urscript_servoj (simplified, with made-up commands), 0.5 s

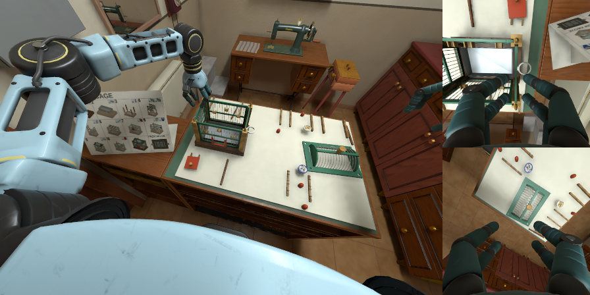R joints 129 54 -126 66 -69 96 151, 524 -441 358, -1 0 -100, 82 58 -1, 54, tips 18 -35 131, 19 35 131, -19 34 131, -19 -34 131. L joints 101 36 -106 72 102 -83 -55, 573 228 226, -1 -1 -100, -2 100 -1, 21, tips 19 18 131, 19 -18 131, -19 -18 131, -19 18 130. Torso joints 812. Base. Head 14 57. Camera 122 16 638, 52 13 -84, 25 -97 0
right: servoj([2.2491, 0.9454, -2.2042, 1.1519, -1.2010, 1.6800, 2.6292])
right: rq_move(132)
right: set_thumb([0.018, -0.035, 0.131])
right: set_index([0.019, 0.035, 0.131])
right: set_middle([-0.019, 0.034, 0.131])
right: set_ring([-0.019, -0.034, 0.131])
left: servoj([1.7613, 0.6335, -1.8542, 1.2602, 1.7774, -1.4569, -0.9627])
left: rq_move(208)
left: set_thumb([0.019, 0.018, 0.131])
left: set_index([0.019, -0.018, 0.131])
left: set_middle([-0.019, -0.018, 0.131])
left: set_ring([-0.019, 0.018, 0.130])
set_torso([0.812])
set_base([0.000, 0.000, 0.0000])
set_head([0.2486, 1.0001])

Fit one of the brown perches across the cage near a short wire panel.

right: servoj([2.2505, 0.9470, -2.2043, 1.1547, -1.2017, 1.6799, 2.6304])
right: rq_move(131)
right: set_thumb([0.018, -0.036, 0.131])
right: set_middle([-0.019, 0.035, 0.131])
left: servoj([1.8147, 0.6558, -1.8288, 1.2913, 1.7937, -1.5231, -0.9595])
left: set_thumb([0.019, 0.019, 0.130])
left: set_middle([-0.019, -0.018, 0.132])
left: set_ring([-0.019, 0.018, 0.131])
set_base([0.000, 0.000, -0.0001])
